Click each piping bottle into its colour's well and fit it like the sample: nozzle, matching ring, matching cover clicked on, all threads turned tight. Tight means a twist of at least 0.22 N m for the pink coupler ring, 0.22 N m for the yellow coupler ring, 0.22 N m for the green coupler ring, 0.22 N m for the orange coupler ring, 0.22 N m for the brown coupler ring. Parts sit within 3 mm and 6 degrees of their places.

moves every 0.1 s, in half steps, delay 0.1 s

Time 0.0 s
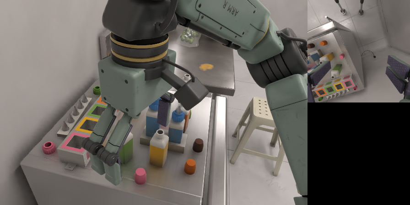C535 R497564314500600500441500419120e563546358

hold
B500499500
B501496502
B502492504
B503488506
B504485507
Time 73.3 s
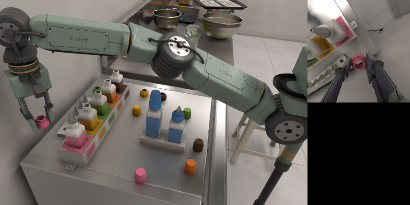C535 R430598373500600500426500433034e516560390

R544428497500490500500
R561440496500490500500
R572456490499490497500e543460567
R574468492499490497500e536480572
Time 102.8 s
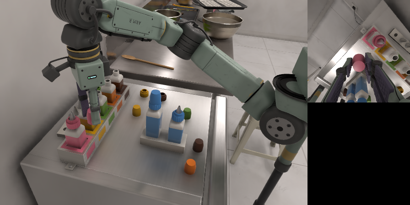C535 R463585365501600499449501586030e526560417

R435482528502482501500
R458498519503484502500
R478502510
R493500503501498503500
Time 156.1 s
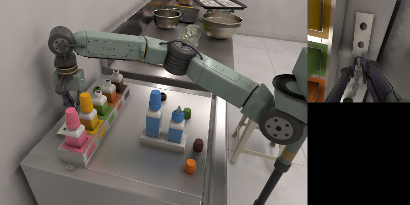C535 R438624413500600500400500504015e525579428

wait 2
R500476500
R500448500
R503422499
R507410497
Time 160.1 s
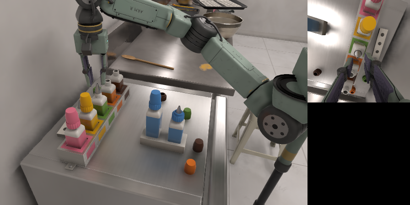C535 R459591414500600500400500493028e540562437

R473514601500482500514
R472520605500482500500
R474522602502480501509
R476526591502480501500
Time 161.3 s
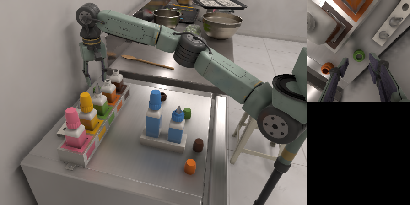C535 R449619454500600500411500454049e536578441

R500508500500498500500
hold
hold
R499516497
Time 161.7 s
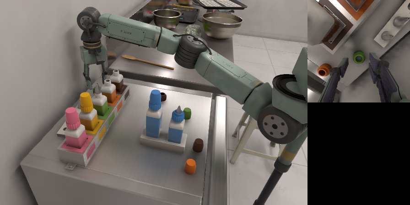C535 R449620454500600500412500453049e536579441

R499532497
R500534500
R499526502
R500518500
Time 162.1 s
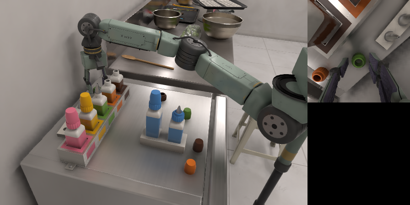C535 R449627454500600500412500453049e537582442

R500510500
hold
hold
R500500500500500500478
hold
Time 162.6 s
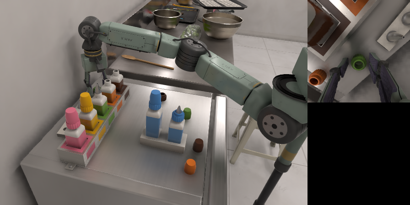C535 R449628454500600500412500453049e537583443

hold
hold
hold
hold
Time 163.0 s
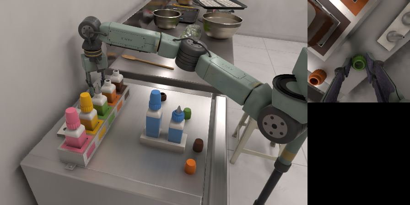C535 R449628454500600500412500453034e537583443

hold
hold
R500500500500500500490
hold
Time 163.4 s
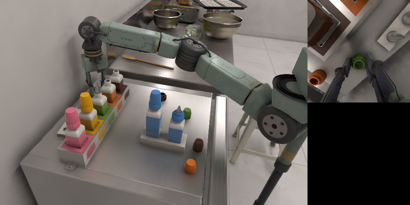C535 R449628454500600500412500453034e537583443

hold
hold
hold
R500474500500494500500
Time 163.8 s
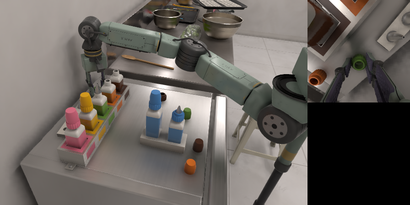C535 R449628454500600500412500453034e537583443

R500444500500488500500
R500418496500482500500
R503410492500478500500
R504412482500478500500
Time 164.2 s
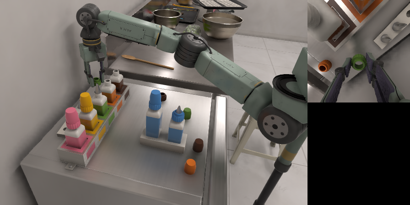C535 R449612453500600500418500442034e535575438

R508422468500480500500
R513428449500478500500
R519434432500478500500
R522446419501478498500
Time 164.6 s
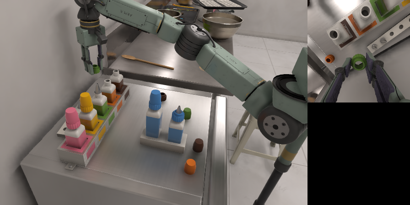C535 R452596442499600500429500430034e537567436

R524456412499478497500
R524460404498478499500
R525460407498478499500
R524464409498478499500
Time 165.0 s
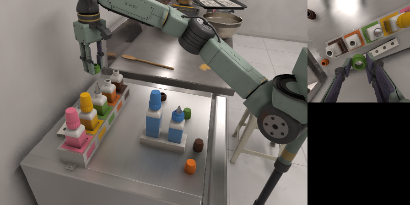C535 R457587422500600501442501419034e539562435

R521472417498480499500
R517486435498482499500
R512498458498486499500
R505504480498492499500
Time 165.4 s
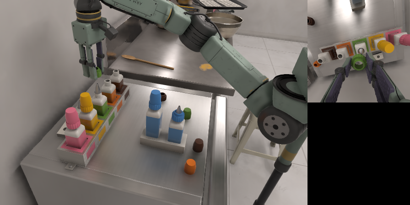C535 R461583408500600500453500412034e539560434

R500502493
hold
R500500500
R502504501
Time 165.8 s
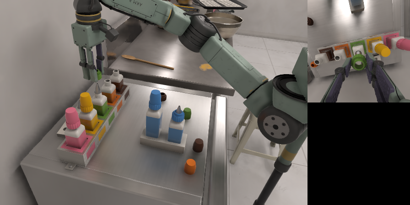C535 R461583407500600500454500411034e538560434

R502522501
R502542501
R500548500
R500544500
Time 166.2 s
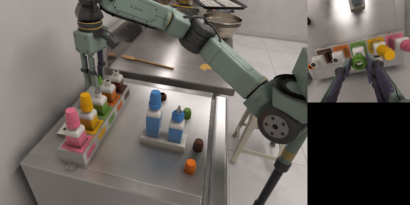C535 R461591407500600500454500411034e539564437

R500536500
R500526500
R500520500
R499514502
